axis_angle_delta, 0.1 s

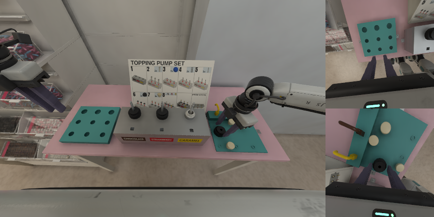R 398 -295 27, 0 0 -100, -97 -23 0, 56. L 385 384 207, 0 0 -100, -3 -100 0, 28. Base. Head 0 52. Camera 145 0 513, 61 0 -79, 0 -100 0

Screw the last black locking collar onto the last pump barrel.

right position: 0.0 0.0 -1.0; rotation: 0.19 -0.71 -0.67 0.1
head: 0.1 0.0
